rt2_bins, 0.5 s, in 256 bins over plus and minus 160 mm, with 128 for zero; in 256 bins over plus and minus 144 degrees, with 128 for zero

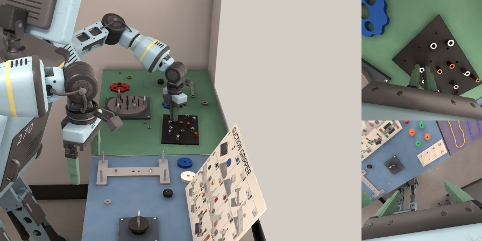R 436 -345 390, 0 0 -100, 0 -100 0, 110. L 440 548 31, 0 0 -100, 75 -66 0, 12. Base. Camera 833 -1208 1047, -18 85 -50, 97 23 4

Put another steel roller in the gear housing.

0 128 128 128 128 128 128 0 108 137 185 128 128 132 254 128 128 128
